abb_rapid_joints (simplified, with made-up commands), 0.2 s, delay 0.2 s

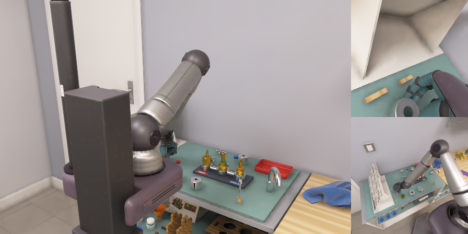R joints -1 61 32 107 37 -26 -60, 503 255 35, -1 0 -100, 87 50 -1, 41, tips 15 16 124, 24 72 125, 7 73 125, -10 40 60, -21 40 54. Torso joints 738. Base. Camera -608 -609 724, 77 56 -32, 58 -81 -1
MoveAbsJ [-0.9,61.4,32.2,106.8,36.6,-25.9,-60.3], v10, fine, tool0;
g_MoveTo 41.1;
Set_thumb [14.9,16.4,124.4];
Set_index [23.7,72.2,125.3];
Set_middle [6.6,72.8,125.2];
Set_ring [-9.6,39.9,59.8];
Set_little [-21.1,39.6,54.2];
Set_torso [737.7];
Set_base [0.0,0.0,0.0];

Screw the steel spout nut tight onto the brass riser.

MoveAbsJ [3.4,54.0,32.0,109.0,33.5,-15.1,-64.4], v150, fine, tool0;
g_MoveTo 26.1;
Set_thumb [15.9,34.5,121.5];
Set_index [22.6,63.9,123.3];
Set_middle [6.3,63.3,122.2];
Set_ring [-9.6,40.8,56.9];
Set_little [-21.1,40.6,52.2];
